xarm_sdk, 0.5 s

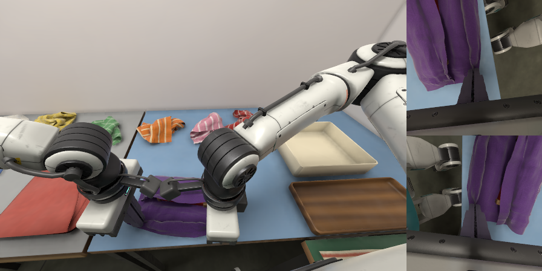R 260 -83 19, -1 0 -100, 96 -30 -1, 2. L 322 103 19, 0 1 -100, -95 30 1, 2. Base. Head -15 42. Camera 151 -22 426, 72 -19 -67, -26 -97 0
right.set_servo_cartesian([260.3, -83.0, 19.2, -179.6, -0.1, 72.8])
right.set_gripper_position(13)
left.set_servo_cartesian([322.0, 102.7, 19.5, 179.7, 0.4, -107.5])
left.set_gripper_position(17)
base.move(0.0, 0.0, 0.0)
head.move(-15.1, 42.0)

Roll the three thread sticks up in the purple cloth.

right.set_servo_cartesian([277.1, -87.9, 45.9, -178.3, -0.1, 72.8])
right.set_gripper_position(23)
left.set_servo_cartesian([341.1, 96.9, 48.3, 178.4, 0.3, -107.4])
left.set_gripper_position(24)
base.move(0.0, -0.1, 0.0)
